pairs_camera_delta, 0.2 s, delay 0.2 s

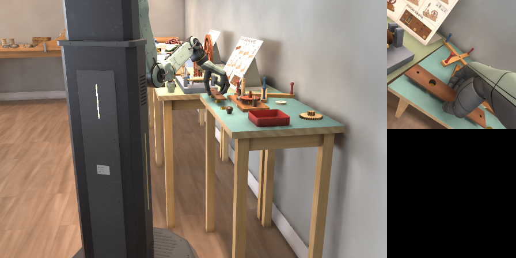R 109 -182 1900, 1 96 28, 99 -6 16, 38, tips 20 27 148, 31 84 150, 8 84 149, -14 51 67. Base. Camera 1216, -1 -96 -29

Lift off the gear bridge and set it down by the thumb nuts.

position x=-2 y=+16 z=+6 rotation rx=+0.3 ry=+0.0 rz=+0.1 grip=-15 thumb thumb_x=+3 thumb_y=+30 thumb_z=-9 index index_x=-2 index_y=-18 index_z=-4 middle middle_x=-1 middle_y=-15 middle_z=-5 ring ring_x=+0 ring_y=+0 ring_z=+0 | base forward=+0 left=+0 turn_left=+0.0
